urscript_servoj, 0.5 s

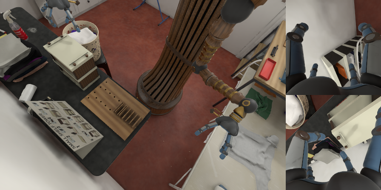R joints 71 105 -114 102 97 -47 3, 700 -508 1114, 30 6 -95, 87 40 30, 79, tips 0 -49 178, 146 0 158, 0 50 178, -146 0 158. L joints 26 -8 50 123 54 -86 -21, 378 663 1001, 81 14 -57, -40 -59 -71, 195, tips 0 110 179, 110 0 179, 0 -110 179, -110 0 179. Torso joints 478. Base. Camera 823 462 1803, -34 -29 -90, -80 60 10
servoj([1.2457, 1.8397, -1.9913, 1.7728, 1.6844, -0.8150, 0.0519]) # right
rq_move(152) # right
set_thumb([0.000, -0.049, 0.178]) # right
set_index([0.146, 0.000, 0.158]) # right
set_middle([0.000, 0.050, 0.178]) # right
set_ring([-0.146, 0.000, 0.158]) # right
servoj([0.4536, -0.1352, 0.8683, 2.1400, 0.9359, -1.4956, -0.3737]) # left
rq_move(0) # left
set_thumb([0.000, 0.110, 0.179]) # left
set_index([0.110, 0.000, 0.179]) # left
set_middle([0.000, -0.110, 0.179]) # left
set_ring([-0.110, 0.000, 0.179]) # left
set_torso([0.478])
set_base([0.000, 0.000, 0.0000])

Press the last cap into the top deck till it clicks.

servoj([1.6292, 1.8714, -2.0797, 2.0417, 1.4266, -0.2314, 0.0773]) # right
rq_move(62) # right
set_thumb([0.000, -0.086, 0.179]) # right
set_index([0.145, 0.000, 0.158]) # right
set_middle([0.000, 0.086, 0.179]) # right
servoj([0.4513, -0.1324, 0.8670, 2.1401, 0.9304, -1.4964, -0.3710]) # left
